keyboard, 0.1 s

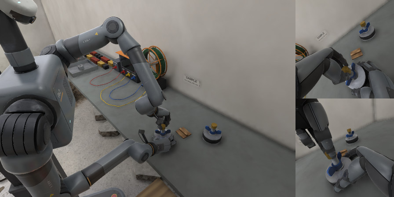R 43 716 641, 6 55 83, 100 -1 -6, 89, tips 17 -9 123, 28 96 125, 6 98 126, -14 43 56. L 43 637 657, -1 100 1, -69 1 -72, 20, tips 17 -28 123, 25 -64 124, 6 -65 124, -14 -43 57. Base. Camera 1595, -3 57 82, 100 6 0

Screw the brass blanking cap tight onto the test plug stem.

R> x15 L> q1 x14 thumb -1 13 4 index 0 -6 2 middle 0 -5 2
